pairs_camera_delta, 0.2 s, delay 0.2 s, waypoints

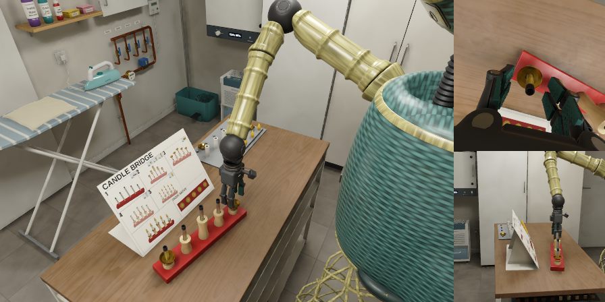R 22 171 1165, 2 80 60, -53 52 -67, 62. Base. Camera 947, -1 -80 -60

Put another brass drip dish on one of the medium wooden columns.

position x=+1 y=-39 z=-17 rotation rx=-0.1 ry=-0.2 rz=+0.1 | base forward=+0 left=+0 turn_left=+0.0
